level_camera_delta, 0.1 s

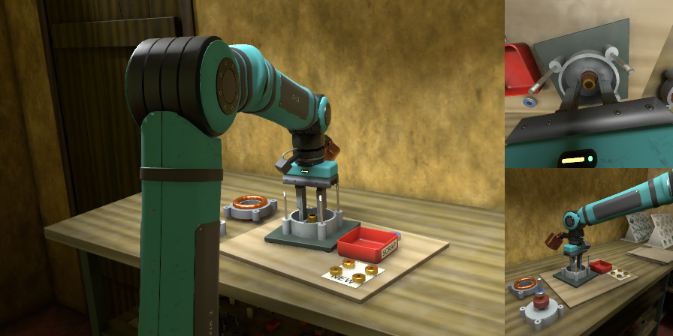R 98 454 1236, 0 100 0, -85 0 52, 33. Camera 509, -2 26 96, 100 7 0

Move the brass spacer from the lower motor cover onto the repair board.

R499500500500501500467
